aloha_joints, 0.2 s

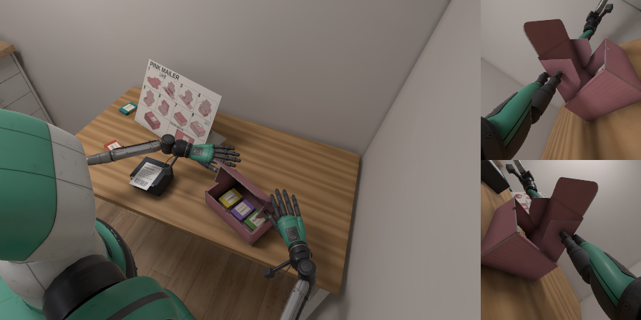R joints 19 37 -23 84 115 -39 -97, 560 -157 88, 56 42 -72, 24 74 62, 30, tips 58 103 75, 26 143 97, 5 154 102, -18 145 97, -40 123 85. L joints 24 42 -32 83 126 -36 -105, 562 157 88, 56 -43 -71, -21 75 -62, 32, tips 58 -103 74, 28 -146 92, 4 -153 102, -18 -145 97, -40 -122 86. Torso joints 357. Base. Camera 73 -373 937, 50 45 -74, 71 -70 6
[0.412, 0.733, -0.555, 1.442, 2.200, -0.633, -1.827, 0.33, 0.058, -0.103, 0.074, 0.028, -0.146, 0.092, 0.004, -0.153, 0.102, -0.018, -0.145, 0.097, -0.040, -0.122, 0.086, 0.337, 0.651, -0.410, 1.471, 1.999, -0.683, -1.697, 0.32, 0.058, 0.103, 0.075, 0.026, 0.143, 0.097, 0.005, 0.154, 0.102, -0.018, 0.145, 0.097, -0.040, 0.123, 0.085, 0.357, 0.000, 0.000, 0.000]

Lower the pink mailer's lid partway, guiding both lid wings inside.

[0.508, 0.710, -0.594, 1.344, 2.172, -0.774, -1.871, 0.32, 0.056, -0.104, 0.074, 0.029, -0.144, 0.095, 0.004, -0.153, 0.102, -0.018, -0.145, 0.097, -0.040, -0.122, 0.086, 0.445, 0.640, -0.458, 1.363, 2.006, -0.827, -1.767, 0.30, 0.055, 0.104, 0.074, 0.029, 0.142, 0.099, 0.004, 0.154, 0.102, -0.018, 0.145, 0.098, -0.040, 0.123, 0.085, 0.356, 0.000, 0.000, 0.000]
